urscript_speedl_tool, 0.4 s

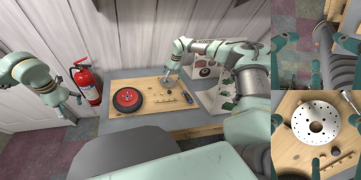R 256 480 541, 0 100 0, 35 0 -94, 127, tips 0 -72 147, 62 35 147, -62 36 147. L -315 406 228, 0 100 1, 70 0 71, 70, tips 0 43 147, 37 -21 147, -37 -21 147. Base. Head -13 49. Camera 555, 0 76 65, 100 0 0

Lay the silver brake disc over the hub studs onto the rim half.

speedl(in_tool([0.001, 0.000, 0.092, 0.01, 0.03, 0.00]), a=5) # right
rq_move(26) # right
set_thumb([0.000, 0.000, 0.000]) # right
set_index([0.000, 0.000, 0.000]) # right
set_middle([0.000, 0.000, 0.000]) # right
speedl(in_tool([0.000, 0.000, 0.000, 0.00, 0.00, 0.00]), a=5) # left
rq_move(130) # left
set_thumb([0.000, 0.000, 0.000]) # left
set_index([0.000, 0.000, 0.000]) # left
set_middle([0.000, 0.000, 0.000]) # left
set_base([0.000, 0.000, 0.000])
set_head([0.00, 0.00])
